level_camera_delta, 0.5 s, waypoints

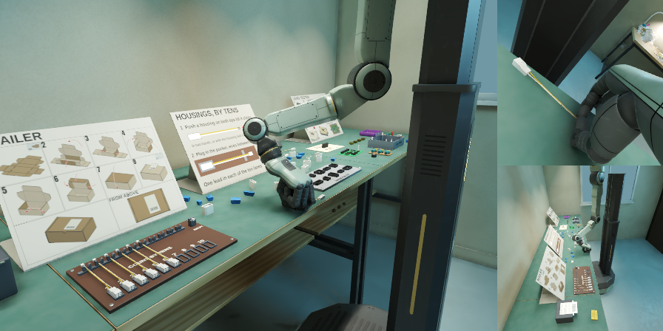R 131 380 879, 1 100 -1, 78 -2 -62, 0, tips 23 50 128, 25 64 130, 8 53 77, -13 50 69. Base. Camera 1157, 0 26 96, 100 2 0

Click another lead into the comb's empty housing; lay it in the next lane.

R477427492500518499501t501511494i502491495m500501499r499502499 B500500500
